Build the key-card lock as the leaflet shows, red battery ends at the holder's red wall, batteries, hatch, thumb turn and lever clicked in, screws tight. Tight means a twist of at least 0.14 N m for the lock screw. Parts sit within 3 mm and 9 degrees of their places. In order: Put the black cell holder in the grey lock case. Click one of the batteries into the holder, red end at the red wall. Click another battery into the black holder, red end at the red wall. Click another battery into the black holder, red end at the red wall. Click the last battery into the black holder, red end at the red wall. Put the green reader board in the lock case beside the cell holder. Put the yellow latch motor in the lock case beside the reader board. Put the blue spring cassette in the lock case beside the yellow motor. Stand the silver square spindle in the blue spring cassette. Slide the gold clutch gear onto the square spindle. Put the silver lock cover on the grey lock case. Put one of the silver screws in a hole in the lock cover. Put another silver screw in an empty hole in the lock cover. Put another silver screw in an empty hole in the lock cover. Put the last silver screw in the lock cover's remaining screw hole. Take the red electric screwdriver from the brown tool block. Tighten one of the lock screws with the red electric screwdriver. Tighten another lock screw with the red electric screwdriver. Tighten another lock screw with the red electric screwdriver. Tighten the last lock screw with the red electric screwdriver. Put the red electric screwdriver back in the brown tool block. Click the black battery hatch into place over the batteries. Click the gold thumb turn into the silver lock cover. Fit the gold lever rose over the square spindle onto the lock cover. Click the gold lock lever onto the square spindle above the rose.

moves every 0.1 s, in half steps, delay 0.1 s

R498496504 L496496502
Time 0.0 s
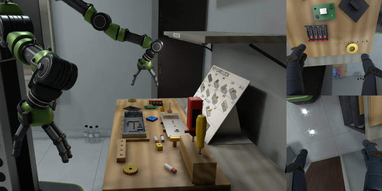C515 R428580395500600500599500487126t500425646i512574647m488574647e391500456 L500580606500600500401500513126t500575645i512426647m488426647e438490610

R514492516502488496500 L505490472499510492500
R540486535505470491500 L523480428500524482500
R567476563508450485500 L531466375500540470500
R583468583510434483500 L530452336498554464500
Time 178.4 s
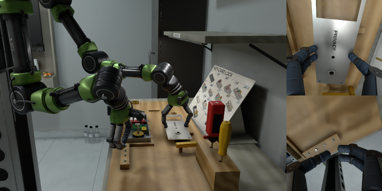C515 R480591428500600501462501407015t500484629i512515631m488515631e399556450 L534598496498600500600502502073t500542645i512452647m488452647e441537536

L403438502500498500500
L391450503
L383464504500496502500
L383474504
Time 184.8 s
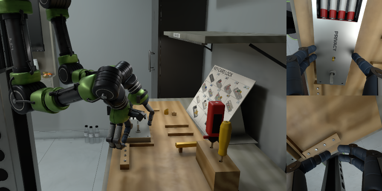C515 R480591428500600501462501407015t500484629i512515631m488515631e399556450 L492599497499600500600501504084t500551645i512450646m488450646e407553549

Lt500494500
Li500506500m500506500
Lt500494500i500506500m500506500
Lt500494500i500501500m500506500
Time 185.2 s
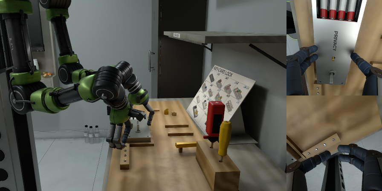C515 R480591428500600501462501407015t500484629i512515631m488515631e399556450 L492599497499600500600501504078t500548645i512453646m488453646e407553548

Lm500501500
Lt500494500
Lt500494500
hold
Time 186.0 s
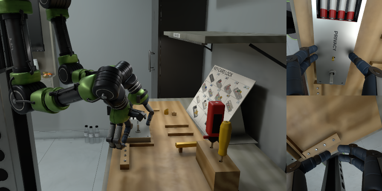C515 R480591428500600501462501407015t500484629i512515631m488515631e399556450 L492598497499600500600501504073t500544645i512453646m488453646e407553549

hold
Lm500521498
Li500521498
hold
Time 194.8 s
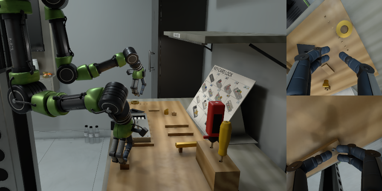C515 R481605428496599490462489408008t500488629i512512631m488512631e397556451 L492590591500600501561499579021t500520645i512481646m488481646e398555563

Rt500504501i500495500m500495500
Rt500505500i500495500m500495500
Rt500501500i500499500m500499500
Rt500502498i500498498m500499499
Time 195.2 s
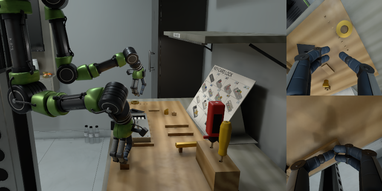C515 R481605428496599490462489408000t500492630i512508632m488507631e397556451 L492590591500600501561499579021t500520645i512481646m488481646e398555563

Rt500502498
hold
Ri500497498m500499499
R498496500
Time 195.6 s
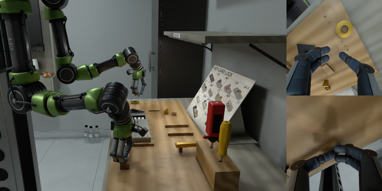C515 R481605428496599490462489408000t500492629i512508631m488507630e397556451 L492590591500600501561499579021t500520645i512481646m488481646e398555563

R498494500i500496498
R498488500m500499500
R498484500
R498472502
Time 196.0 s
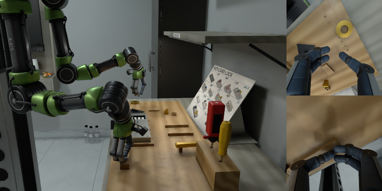C515 R481604428496599490462489408000t500492629i512508631m488506629e397556451 L492590591500600501561499579021t500520645i512481646m488481646e398555563

R500458504
R499446524502500500500t500502499
R499440556504500498500
R501448595508500497500
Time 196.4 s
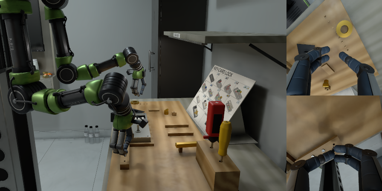C515 R481597430497599491462490408000t500492629i512508631m488505630e398556451 L492590591500600501561499579021t500520645i512481646m488481646e398555563

R501466627511500495500 L498500500
R503484643513500495500t500503499
R502500645513500495500
R502516629511500495500
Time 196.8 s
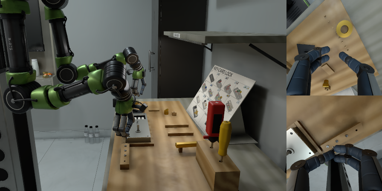C515 R482591451499600496462496407000t500492629i512508631m488505630e394556452 L492590591500600501561499579021t500520645i512481646m488481646e398555563

R502534601511500495500m500499500
R500540564
R498528532
R499512510
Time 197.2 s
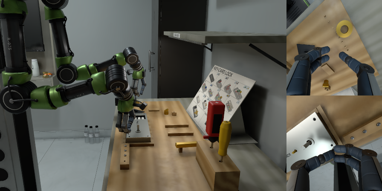C515 R482597469501600501462501407000t500493629i512508631m488505630e390555451 L492590591500600501561499579021t500520645i512481646m488481646e398555563

Ri500495498
L498498500
hold
hold
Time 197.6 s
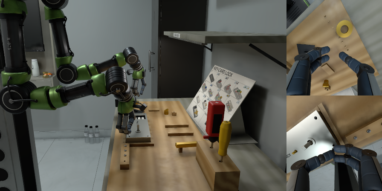C515 R482597469501600501462502407000t500492630i512508631m488505630e390555451 L492590591500600501561499579021t500520645i512481646m488481646e398555563

R500500500
R500502500
R500504500
hold
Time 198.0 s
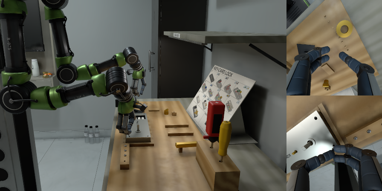C515 R482598469501600501462502407000t500492630i512508631m488505630e390555451 L492590591500600501561499579021t500520645i512481646m488481646e398555563

hold
hold
R498500500
R498502500
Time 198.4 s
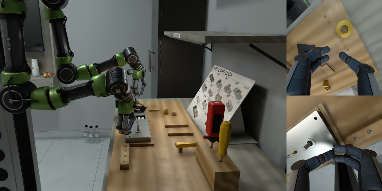C515 R482598469501600501462502407000t500492630i512508631m488505630e390555451 L492590591500600501561499579021t500520645i512481646m488481646e398555563

R498504500
R498508500
R498508500
R498510500
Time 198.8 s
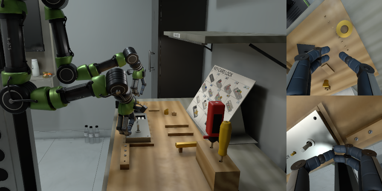C515 R482599469501600501462502407000t500492630i512508631m488505630e390555451 L492590591500600501561499579021t500520645i512481646m488481646e398555563

hold
hold
hold
Ri500497498
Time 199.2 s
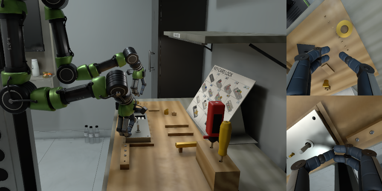C515 R482600469501600501462502407000t500493630i512508631m488505630e389555451 L492590591500600501561499579021t500520645i512481646m488481646e398555563

Rm500501500
Rt500502499i500498499
R498496500t500501500i500499500m500501500
R498492500t500499500i500501500
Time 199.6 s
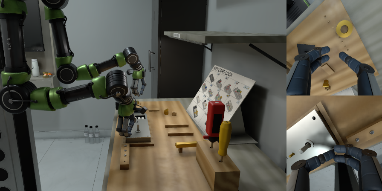C515 R482600469501600501462502407000t500493629i512508631m488505630e389555451 L492590591500600501561499579021t500520645i512481646m488481646e398555563

R498486500t500497500i500502500m500502500
R498484498t500495500i500505500m500505500
R498486484498500500500t500492500i500507500m500509501
R496494463496500502500i500506499
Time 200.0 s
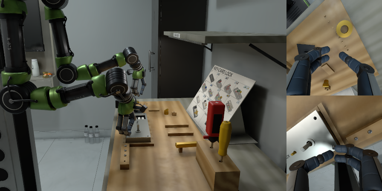C515 R482598469501600501462502407003t500489630i512511632m488508630e390555451 L492590591500600501561499579021t500520645i512481646m488481646e398555563

R494502435494500503500
R491508408491500505500i500501499
R490512388489500505500
R488514380487500506500
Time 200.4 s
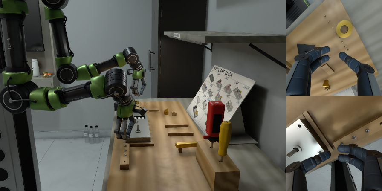C515 R482599457499600498462497407014t500484630i512515630m488514631e390555452 L492590591500600501561499579021t500520645i512481646m488481646e398555563

R489522390487500505500
R491526410489500505500
R493522445
hold
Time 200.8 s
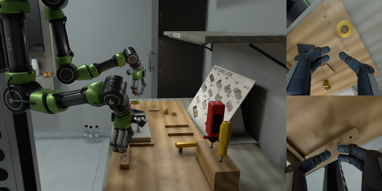C515 R480603439496600492462491408014t500484630i512515630m488515631e393556452 L492590591500600501561499579021t500520645i512481646m488481646e398555563

hold
hold
hold
R500502500
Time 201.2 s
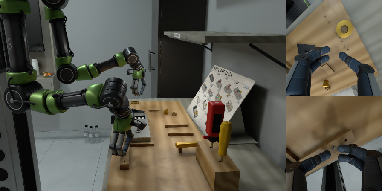C515 R480603437496599491463490408014t500484630i512515630m488515631e394556452 L492590591500600501561499579021t500520645i512481646m488481646e398555563

R502504500
R502506500
R500506500
hold
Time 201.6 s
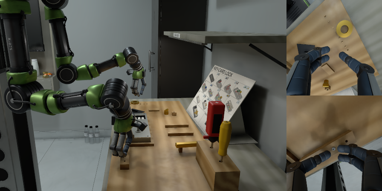C515 R480604437496599491463490408014t500484630i512515630m488515631e394556452 L492590591500600501561499579021t500520645i512481646m488481646e398555563

R498504500
hold
hold
hold
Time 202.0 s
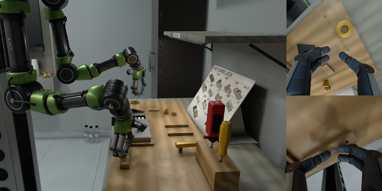C515 R480605437496599491463490408014t500484629i512515630m488515631e394556452 L492590591500600501561499579021t500520645i512481646m488481646e398555563

Rt500505500i500495500m500495500
R498498500
Rm500495500
Rt500505500i500495500m500495500
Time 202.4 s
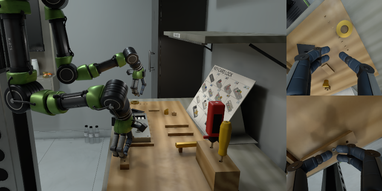C515 R480605437496599491463490408006t500488629i512511630m488511631e394556452 L492590591500600501561499579021t500520645i512481646m488481646e398555563

Rt500505500i500495500m500495500
Rt500505500i500495500m500495500
Rt500501500i500499500m500499500
Rt500502498i500498499m500499499
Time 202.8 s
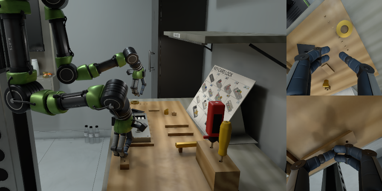C515 R480605437496599491463490408000t500492630i512508631m488506631e394556452 L492590591500600501561499579021t500520645i512481646m488481646e398555563

Rt500503497i500497498m500499498
Rt500504497m500498498
Rt500504498i500496498m500498499
hold
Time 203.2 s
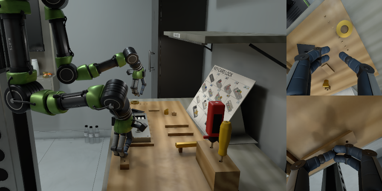C515 R480605437496599491463490408000t500492629i512508631m488505629e394556452 L492590591500600501561499579021t500520645i512481646m488481646e398555563

hold
R498496500
R498492500
R498486500
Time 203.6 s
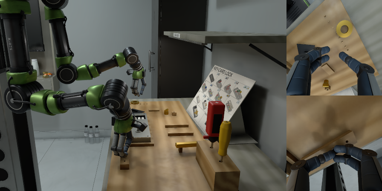C515 R480605437496599490463490408000t500493629i512508631m488504629e394556452 L492590591500600501561499579021t500520645i512481646m488481646e398555563

R498480502
R498466504t500502499
R499452512i500496498m500501501
R499444542i500498499
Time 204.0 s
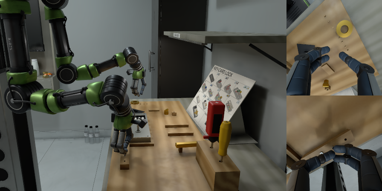C515 R480601437496599491463490408000t500494629i512506630m488504629e394556452 L492590591500600501561499579021t500520645i512481646m488481646e398555563

R498446580502500498500m500500501
R496458618504500498500m500499500
R495472640506500499500t500502500i500499500
R495484653506500499500t500502499
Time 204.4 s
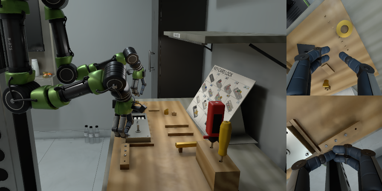C515 R480592451497600491462491408000t500494629i512505630m488505630e393556452 L492590591500600501561499579021t500520645i512481646m488481646e398555563

R495494657506500497500m500498499
R495498659506500497500m500499500
R495500659508500497500t500501500
R497500659
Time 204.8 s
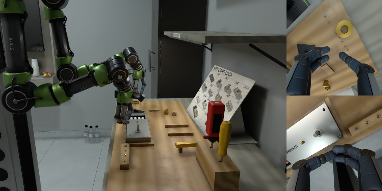C515 R480591478498600494462494408000t500495628i512505630m488504630e392555450 L492590591500600501561499579021t500520645i512481646m488481646e398555563

R497500657508500497500
R497500659
R495504657508500497500
R495508653
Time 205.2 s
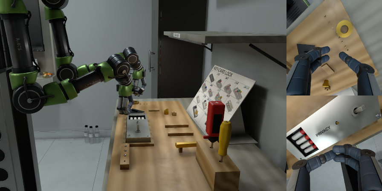C515 R479591506499600497463497407000t500495629i512505630m488504630e398556451 L492590591500600501561499579021t500520645i512481646m488481646e398555563

R497514643508500497500
R498526619
R499536589
R498530550
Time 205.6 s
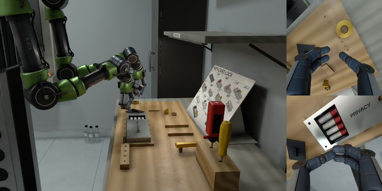C515 R479594529500600500463500407000t500495629i512505630m488504630e406555458 L492590591500600501561499579021t500520645i512481646m488481646e398555563

hold
hold
hold
hold
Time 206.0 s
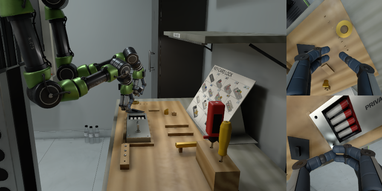C515 R478597534500600501463501407000t500495629i512505630m488504630e408555460 L492590591500600501561499579021t500520645i512481646m488481646e398555563

hold
hold
hold
hold
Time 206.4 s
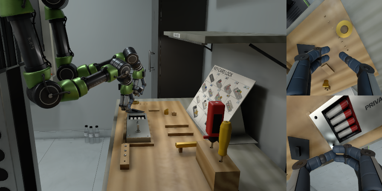C515 R479597534500600501463501407000t500495629i512505630m488504630e407555460 L492590591500600501561499579021t500520645i512481646m488481646e398555563

hold
hold
hold
hold
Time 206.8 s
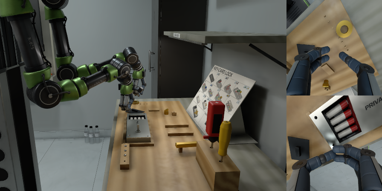C515 R479597534500600501463501407000t500495629i512505630m488504630e407555460 L492590591500600501561499579021t500520645i512481646m488481646e398555563

hold
hold
hold
hold
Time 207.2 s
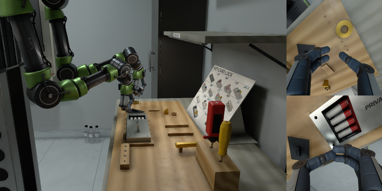C515 R479597534500600501463501407000t500495629i512505630m488504630e407555460 L492590591500600501561499579021t500520645i512481646m488481646e398555563

hold
hold
hold
hold
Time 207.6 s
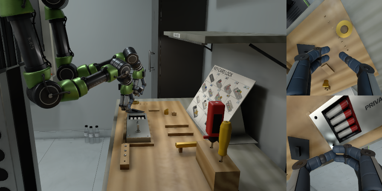C515 R479597534500600501463501407000t500495629i512505630m488504630e407555460 L492590591500600501561499579021t500520645i512481646m488481646e398555563

hold
hold
hold
R501496462t500501499
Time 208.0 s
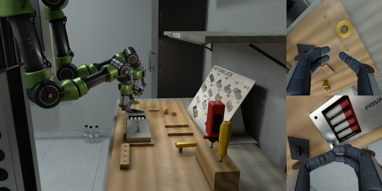C515 R479597534500600501463501407000t500495629i512505630m488504630e407555460 L492590591500600501561499579021t500520645i512481646m488481646e398555563

R500492421498500500500t500498500i500502500m500502500
R501492377496500502500t500493500i500507500m500507500
R498494355t500490500i500509500m500510500
R499498343496500503500
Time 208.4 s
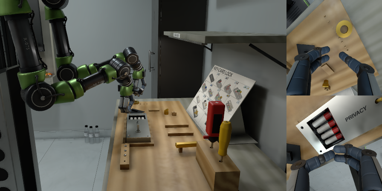C515 R479596517500600500462500407003t500489629i512510630m488509630e401555454 L492590591500600501561499579021t500520645i512481646m488481646e398555563

R498500339494500503500
R500500339
R500500339492500501500i500501500
R500500339494500501500m500501500
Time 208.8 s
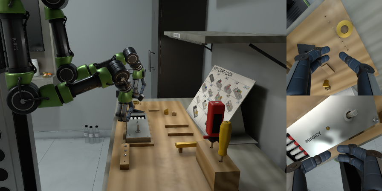C515 R479596492499600498462498407013t500484629i512514630m488514630e394556450 L492590591500600501561499579021t500520645i512481646m488481646e398555563

R500500339492500501500
R500502339492500503500
R502504339
R501510343494500503500
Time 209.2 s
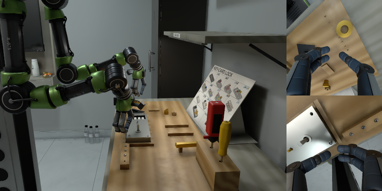C515 R480596465498600495462494408013t500484629i512514630m488515631e389555451 L492590591500600501561499579021t500520645i512481646m488481646e398555563

R500516353494500503500
R500532383
R498542415494500501500
R498536451
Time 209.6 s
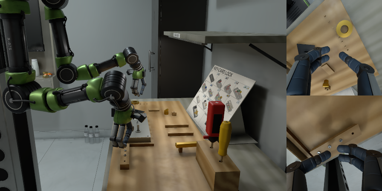C515 R480600441496600493462492408013t500484629i512514630m488515631e393556452 L492590591500600501561499579021t500520645i512481646m488481646e398555563

R499520478
hold
hold
hold
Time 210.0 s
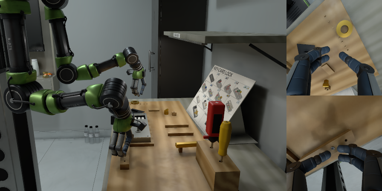C515 R480604437496600491462490408013t500484629i512514630m488515631e394556452 L492590591500600501561499579021t500520645i512481646m488481646e398555563

R500500502
R502502502
R502504502
R502506500498500500500
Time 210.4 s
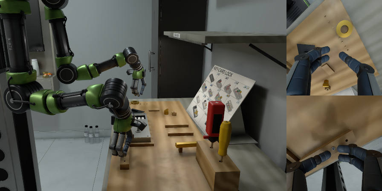C515 R480604437496599491462490408013t500484629i512514630m488515631e394556452 L492590591500600501561499579021t500520645i512481646m488481646e398555563

hold
R498502500
hold
hold
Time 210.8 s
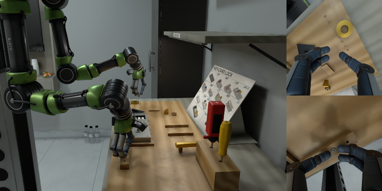C515 R481605437496599490462489408013t500484629i512514630m488515631e394556452 L492590591500600501561499579021t500520645i512481646m488481646e398555563

hold
R498500500
R496500502
hold
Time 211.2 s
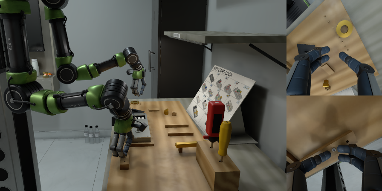C515 R480605437496599490462489408013t500484629i512514630m488515631e394556452 L492590591500600501561499579021t500520645i512481646m488481646e398555563

hold
R498500500t500499501
hold
hold
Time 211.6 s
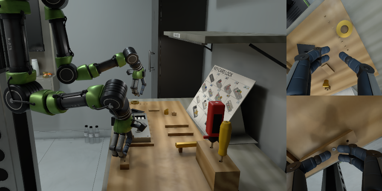C515 R480605437496599490462489408013t500485629i512514630m488515631e393556452 L492590591500600501561499579021t500520645i512481646m488481646e398555563

hold
hold
Rt500503501i500496500m500496500
Rt500504500m500495500
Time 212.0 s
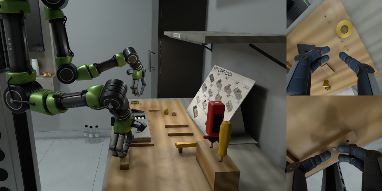C515 R480605437496599490463489408013t500484629i512514630m488515631e394556452 L492590591500600501561499579021t500520645i512481646m488481646e398555563

Rt500505500i500496500m500495500
R498498500t500505500i500495500m500495500
R498498500t500505500m500495500
Rt500505500i500495500m500495500
